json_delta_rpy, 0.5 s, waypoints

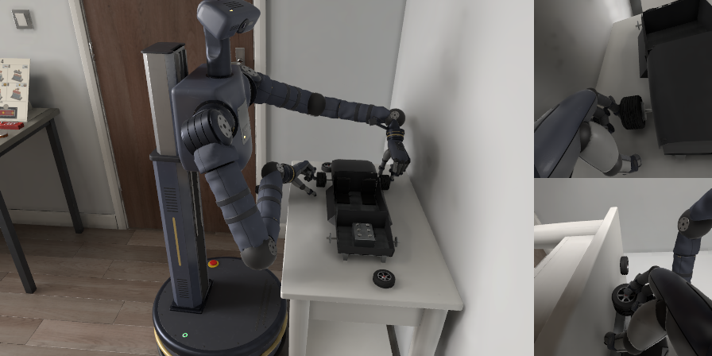R 338 114 25, 74 19 -65, -7 98 21, 43, tips 15 9 124, 12 89 125, 6 44 74, -10 40 66, -22 39 59. L 599 205 32, -26 -14 -95, -41 91 -2, 37, tips 15 -9 124, 19 -78 126, 6 -43 74, -10 -40 66, -21 -39 59. Base. Camera 366 -1152 758, -13 86 -49, 99 15 0

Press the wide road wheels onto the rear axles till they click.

{"right": {"position": {"x": -0.6, "y": -8.5, "z": 33.8}, "rotation": {"roll": -1.5, "pitch": 1.7, "yaw": -1.7}, "grip": 0.47, "thumb": {"thumb_x": 0.0, "thumb_y": -3.0, "thumb_z": 0.0}, "index": {"index_x": 2.9, "index_y": -0.6, "index_z": -0.2}, "middle": {"middle_x": 0.0, "middle_y": -0.4, "middle_z": -0.4}, "ring": {"ring_x": 0.0, "ring_y": 0.0, "ring_z": 0.1}, "little": {"little_x": 0.2, "little_y": 0.1, "little_z": 0.0}}, "left": {"position": {"x": 10.2, "y": 1.9, "z": 30.8}, "rotation": {"roll": 0.6, "pitch": -3.8, "yaw": -1.3}, "grip": 0.45, "thumb": {"thumb_x": 0.0, "thumb_y": 3.0, "thumb_z": 0.0}, "index": {"index_x": -2.9, "index_y": -8.6, "index_z": -0.2}, "middle": {"middle_x": 0.0, "middle_y": 0.0, "middle_z": 0.1}, "little": {"little_x": 0.2, "little_y": 0.0, "little_z": 0.1}}, "base": {"forward": -0.1, "left": 0.0, "turn_left": 0.1}}
